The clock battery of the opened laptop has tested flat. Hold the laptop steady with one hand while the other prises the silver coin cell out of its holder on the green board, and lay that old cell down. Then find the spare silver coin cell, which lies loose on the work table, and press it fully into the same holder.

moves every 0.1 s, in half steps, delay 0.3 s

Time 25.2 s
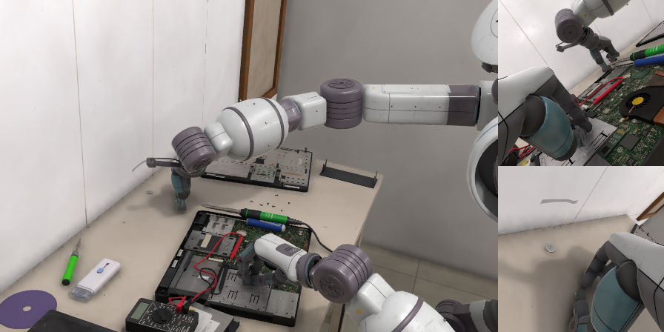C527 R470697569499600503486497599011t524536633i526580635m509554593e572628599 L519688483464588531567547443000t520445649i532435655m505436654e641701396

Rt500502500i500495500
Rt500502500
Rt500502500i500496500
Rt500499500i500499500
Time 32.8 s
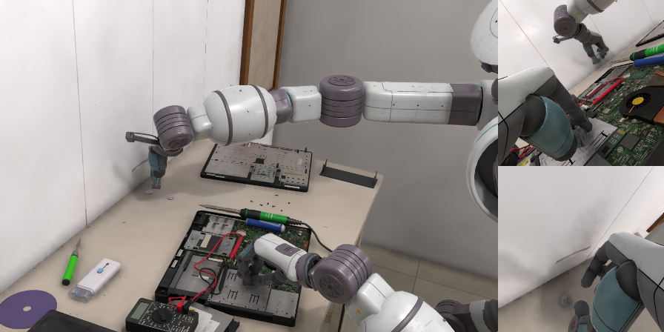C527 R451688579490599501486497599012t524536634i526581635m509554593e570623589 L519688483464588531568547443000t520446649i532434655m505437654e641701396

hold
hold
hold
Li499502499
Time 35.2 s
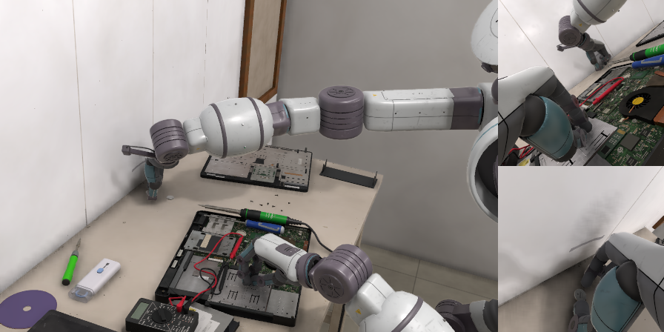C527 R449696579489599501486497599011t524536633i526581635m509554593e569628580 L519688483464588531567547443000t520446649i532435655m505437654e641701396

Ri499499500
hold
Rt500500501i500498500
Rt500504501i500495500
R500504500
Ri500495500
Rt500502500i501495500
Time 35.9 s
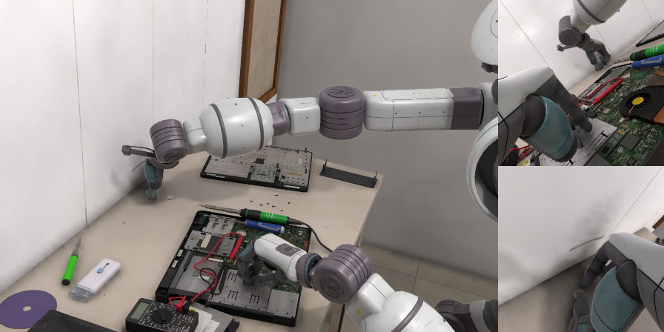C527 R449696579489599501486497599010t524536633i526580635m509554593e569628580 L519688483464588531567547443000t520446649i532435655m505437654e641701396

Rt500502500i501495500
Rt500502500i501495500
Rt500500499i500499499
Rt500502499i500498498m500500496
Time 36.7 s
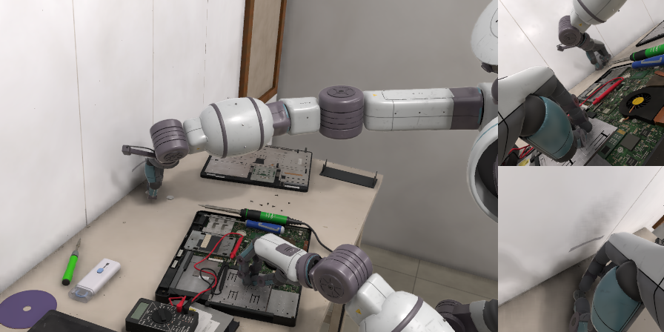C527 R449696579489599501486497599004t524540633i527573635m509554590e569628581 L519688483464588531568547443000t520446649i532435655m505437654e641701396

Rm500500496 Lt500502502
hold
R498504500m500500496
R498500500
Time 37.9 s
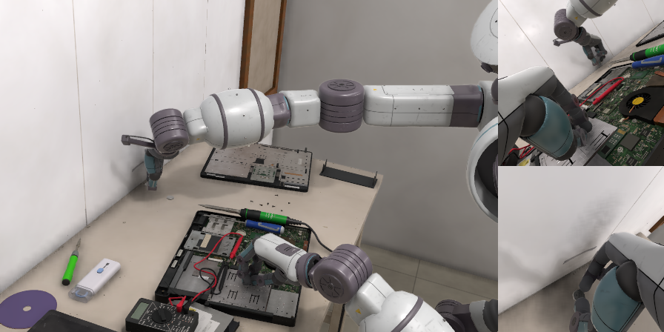C527 R449685579489599501486497599004t524540633i527572636m509555582e569620585 L519688483464588531568547443000t520445649i532435655m505436654e641701396

R548486467505476514500m500500499
R555494460504472516500t501504498i501496498
R558498459506470516500t501505498m500500498
R557500461506470516500m500500498
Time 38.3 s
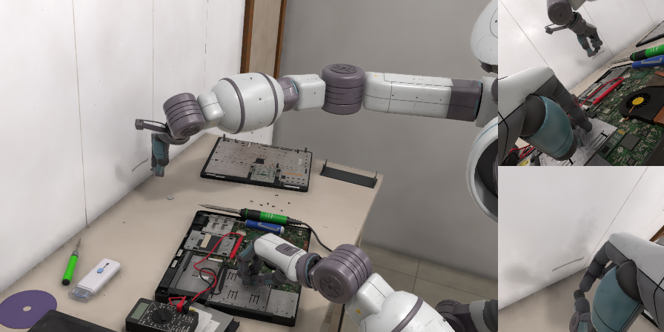C527 R455676574482598503475493596004t524540633i527572636m509555585e573617606 L519688483464588531567547443000t520446649i532435655m505436654e641701396

R558500459504470516500
R560500459504470516500t500504499m500500498
R560502459504470516500
R558502459505468512500
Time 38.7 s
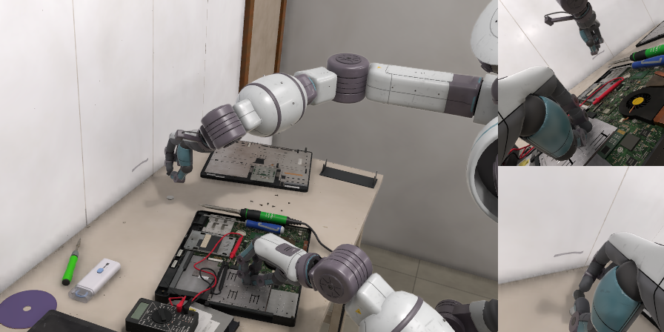C527 R469675565467594502454482587004t525540633i527573636m509555582e579615622 L519688483464588531567547443000t520446649i532435655m505436654e641701396

R556502458506468501500
R556502458508468494500
R552502457508470485500
R549504461509472482500
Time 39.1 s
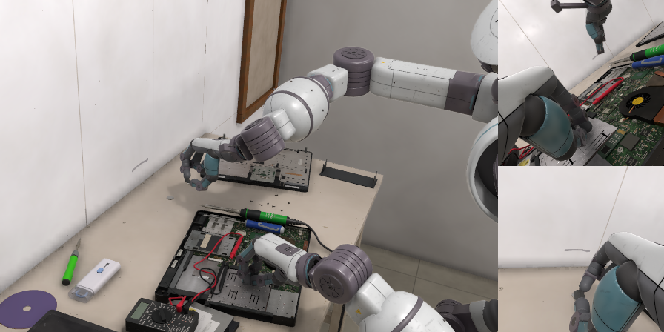C527 R480674557459591498439474575003t524540634i527572636m509555581e584613632 L519688483464588531567547443000t520446649i532435655m505436654e641701396

R547504462507472479500
R547504462507470479500
R547502462507470479500
R549502461509472480500
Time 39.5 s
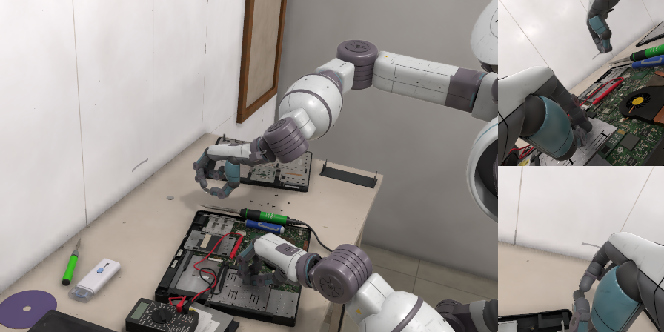C527 R492675548469595496422477558003t524540634i527572636m509555581e585609634 L519688483464588531567547443000t520446649i532435655m505436654e641701396

R547502460509472482500
R545506462507474481500
R541510467506476483500
R531514475505480487500
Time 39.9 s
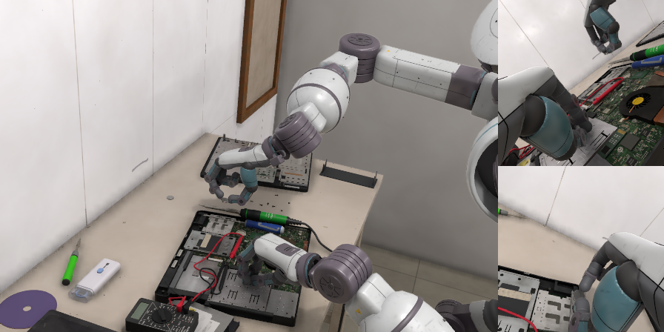C527 R503676540484599498408486538003t524540634i527572636m509555581e586604634 L519688483464588531567547443000t520446649i532435655m505436654e641701396

R516522485502490490500t501504498
R506524493501496496500m500500501
Rt501503499i500497499m500500502
Rm500500503
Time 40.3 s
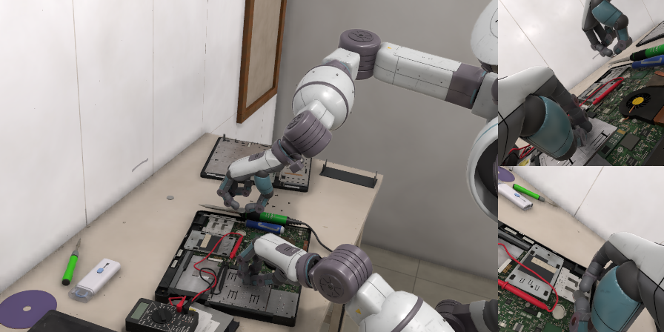C527 R512678533495600501403495522003t524540634i527572636m509555581e585603632 L519688483464588531567547443000t520446649i532435655m505436654e641701396

R500500500m500500503
hold
R500504500
R500512500498500500500 L498504500
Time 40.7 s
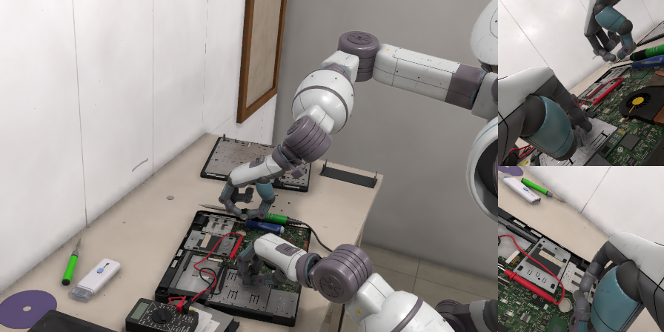C527 R512681533496600501402495521003t525540634i527572636m509555583e585604632 L519688483464588531568547443000t520446649i532435655m505436654e641701396

R498520500496500499500 L498506500
R498528501494500500500 Lt499504501
R496530501493498502500 L500508500i500501500
R498530501493498502500
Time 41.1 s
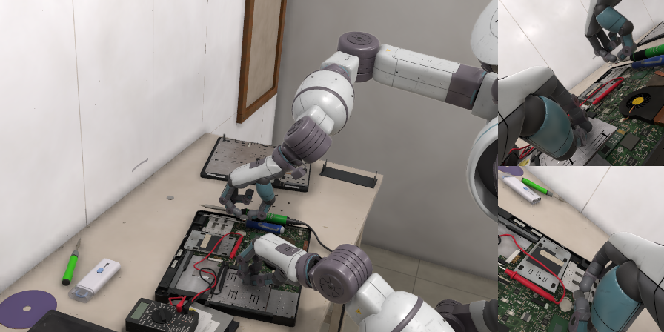C527 R512683533496600499402496521003t525540634i527572636m509555584e585606632 L519688483464588531567547443000t520445649i532435655m505436654e641701396

R498526501 L498508500
R498522500496500501500
R498516500 Li499502499
R500512500
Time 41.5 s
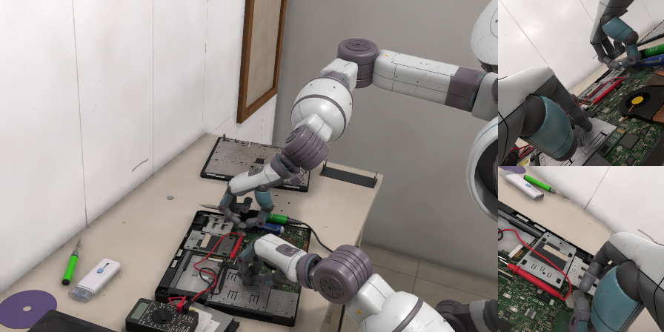C527 R512689533495600495402496520003t525540634i527572636m509555584e586611634 L519688483464588531567548443000t520445648i532434656m505436654e641701396

R498508500
R498506500
hold
hold
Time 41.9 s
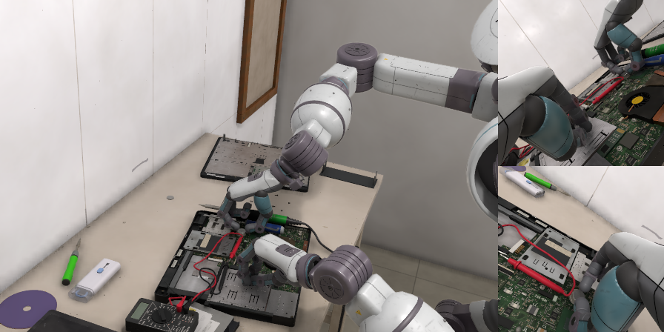C527 R512691533495600494402496520003t525540634i527572636m509555584e586613635 L519688483464588531567548443000t520445648i532434655m505436654e641701396

R500500500t500502499i501498499
Rt500501500i500499500
Rt500499500i500501500
R499498498
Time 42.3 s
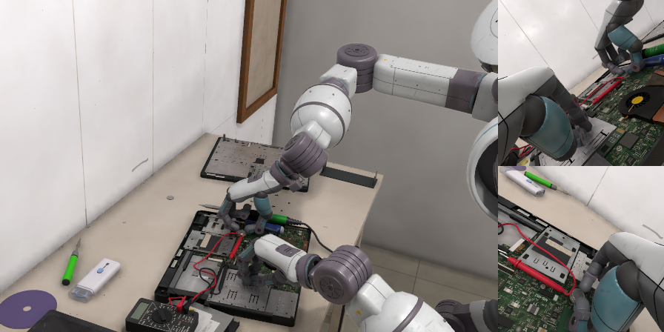C527 R512692533494600494402496520003t525540634i527572636m509555584e586614635 L519688483464588531567548443000t520445648i532434655m505436654e641701396

R499496498t500498500i500502500
R500494500t500497500i499505500m500500502
R501492496507500498500m500500505
R501492490513500497500t500499500i500503499m500500506
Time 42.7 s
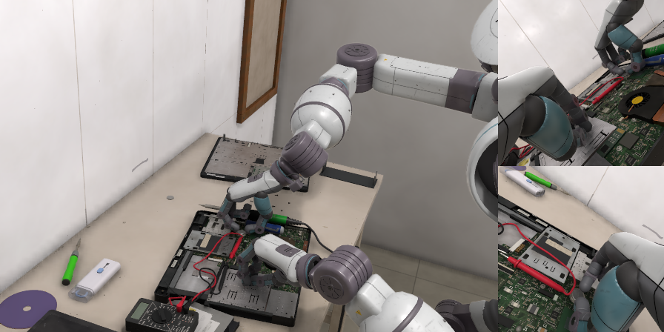C527 R512691532495600494402496520004t525539634i527573636m509555584e586613635 L519688483464588531567548443000t520445648i532434655m505436654e641701396

R501496490511500499500t500501500i500501499m500500505
Rm500500504
hold
R498500501t499501500 L500506502
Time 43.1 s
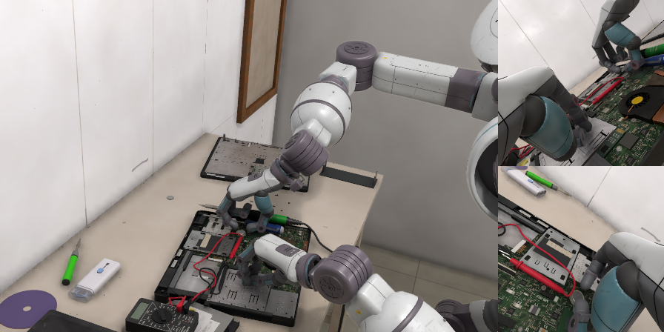C527 R512690531496600499402496520008t525537634i526578636m509554590e584610631 L519688483464588531567548443000t520445648i532434655m505436654e641701396

Rt499502500i500498500 Lt500503501i500503499m501502499
Rt500505500i501495500 Lt500502501i500504499m501503499
R500500502500502498500 L498506500t500501501
R499500504t500504500i501495500
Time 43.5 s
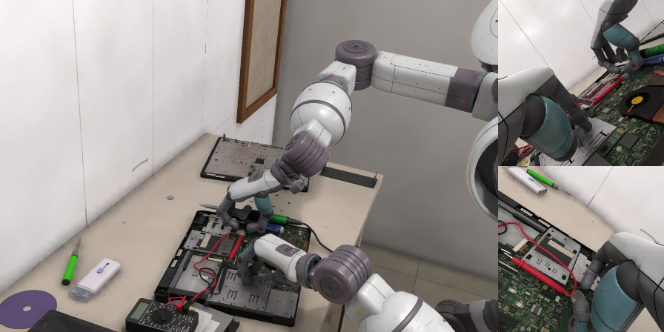C527 R512690532496600500402496520007t524539634i526578635m509554593e584610631 L519688483464588531567547443000t519445648i532434655m505436654e641701396

Rt499503500i500495500
R500502500t499503500i500495500 Lt500502500
R500504500t500504500i500495500
R500508500t501504500i501495500 Lm500502499
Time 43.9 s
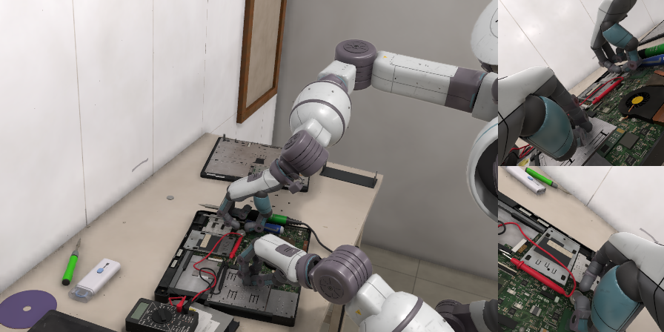C527 R512689532497600500402496521000t524543634i527572635m509554593e584610631 L519688483464588531567547443000t520444648i532435655m506436654e641701396

R498508500t500504500 Lt500501501i499504498
R498510500t500505500 L500506500t501500501i499505498
R500510500t500502498i500498498m500500499 Lt501499502
R500510500t500502498i500497498m500500497 Li498505498
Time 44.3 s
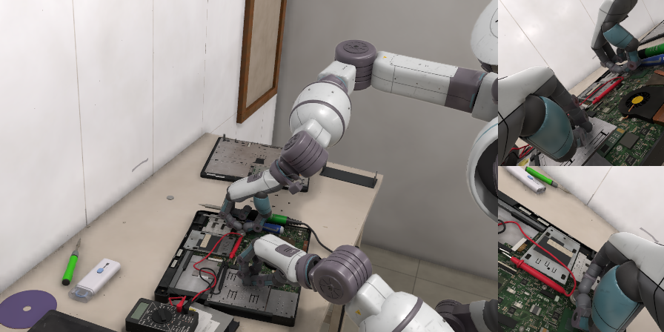C527 R512691532497600501402497521000t524548634i528566636m509554593e583611631 L519688483464588531567548443000t520445648i532435655m506437654e641701396

R500512500t501503498i501495498m500499496
R500514500t501505498i501494498m500500496 Lt502499501i498506498
R500518500m500500496 Li499507497
Rm500500496 Lm500503498
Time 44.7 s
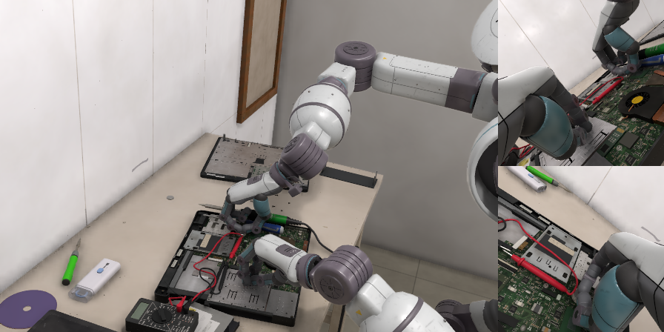C527 R512692532496600500402496521000t524549633i528565634m509555591e583611631 L520688483464588531567548443000t520444649i531434655m506436655e642701396

Rm500500496 Li499508497
R500510500m500500496 L496506501t503499501
R500504500m500500496 L496502501t502500501
R500496500m500500496 L498496501t502503501i500506498m500502499
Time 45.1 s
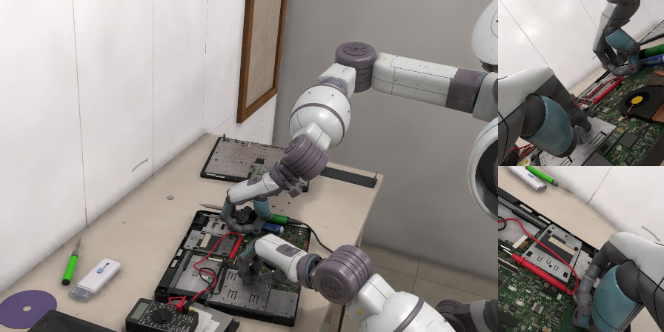C527 R512692532496600500402496521000t524549632i528564634m509554586e584612631 L520688483464588531567548443000t520443649i531434655m506435655e642701396

R500488500m500500497 L498488501t501506502i500503499m500501500
R500482500m500501497 L498482500
R500480500 L500482500t501505501
R500488500m500501499 L502490500
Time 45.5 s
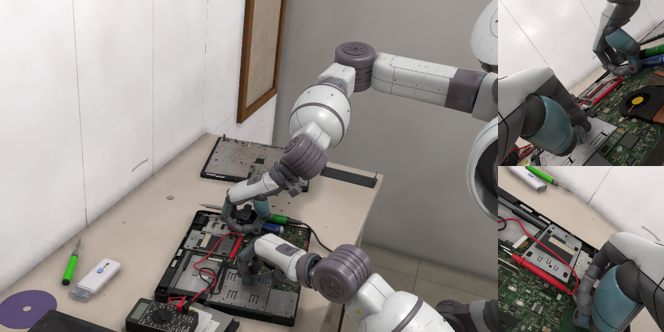C527 R512691532497600500402497521000t524549633i528564635m509554581e584611631 L519687483464588531568547443000t520444650i531434655m505435654e640701395

hold
L500500500m500501499
hold
R500498500i501496498 L500498500i500501500
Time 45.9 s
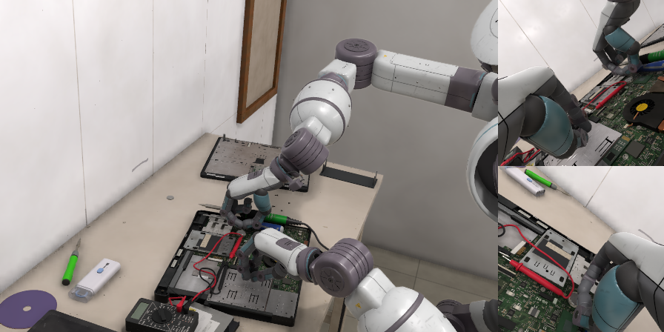C527 R512688532496600500402496521000t524549633i528564635m509555579e584609631 L519684483464588531568547443000t520449651i531435655m505436655e639700394

R500488500t501497504i499504505m500500503 L500490500t501510502i501491502m500490502
R500476500500500502500t500479515i495525516m500500507 L500480500t500528503i500470503m500472502
R504462501499500504500t492464518i494540518m500497511 L502472500t500539501i500463501m500467501
R510454502498500508500t500467514i495535512m500499511 L506464500t500532500i499468498m501468499
R519450505498500516500t501478506i498520504 L513456499e483492494
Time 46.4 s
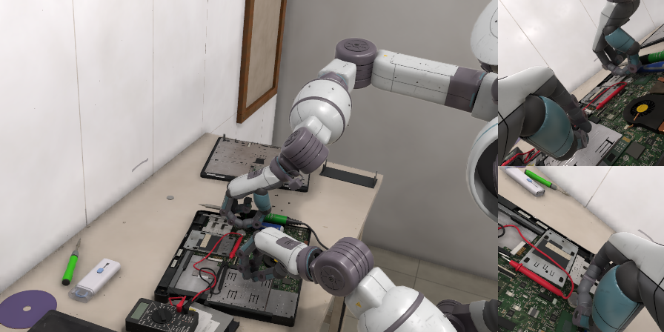C527 R512686532496600500402496521000t524547635i528566638m509555580e584608631 L519683483464588531568547443002t521454652i531431656m505432655e638699394

R527454507497500522500t502491502 L518452501e483492494
R529458507494500523500i500501501 L523450500t501501500i499498499
R527460507494500523500 L527452499
R528462505495500521500t499500500 L519466497
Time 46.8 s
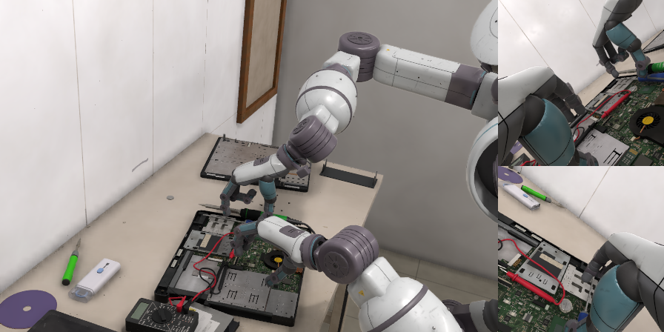C527 R515676533487599499403488521048t523512653i522605654m509554592e587603636 L521674483464588531568547443074t521490653i531395655m506396655e634697392

R524466504495500519500 L507484498
R514480503497500512500 L500498500
hold
hold
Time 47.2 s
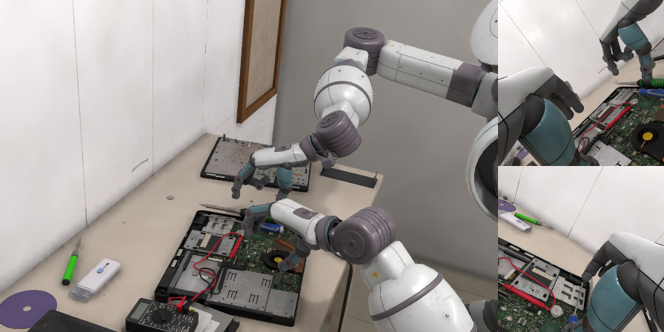C527 R520666534468595494407470522050t521510653i522606655m509554592e591602642 L526665482464588531568547443075t521490653i530394654m506394655e632695390

hold
hold
hold
hold
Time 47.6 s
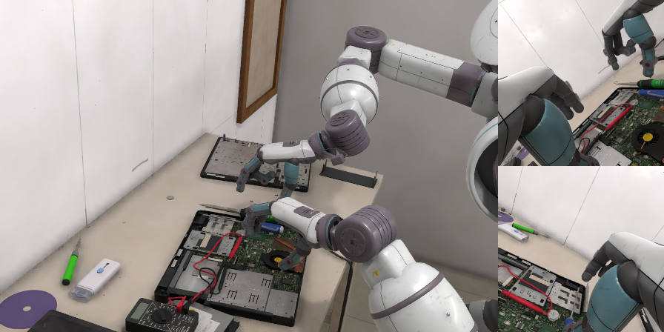C527 R521666534467594494407469522050t521510653i522606655m509554592e591602642 L526666482464588531568547443075t521490653i530394654m506394655e632695390

hold
hold
hold
hold
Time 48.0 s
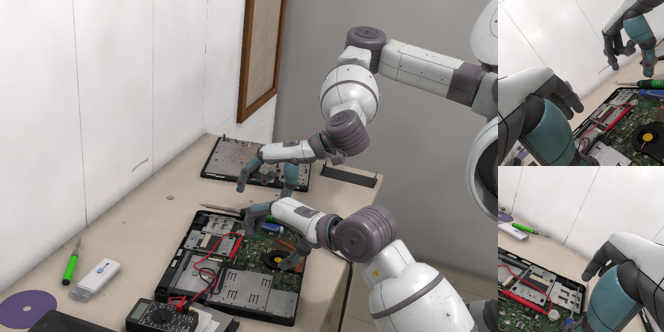C527 R521666534467594494407469522050t521510653i522606655m509554592e591602642 L526666482464588531568547443075t521490653i530394654m506394655e632695390

hold
hold
hold
hold
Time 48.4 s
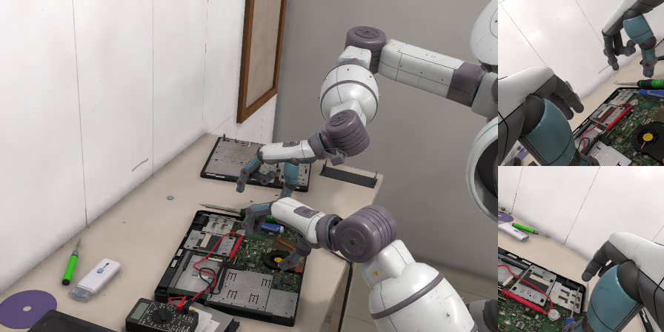C527 R521666534467594494407469522050t521510653i522606655m509554592e591602642 L526666482464588531568547443075t521490653i530394654m506394655e632695390

done
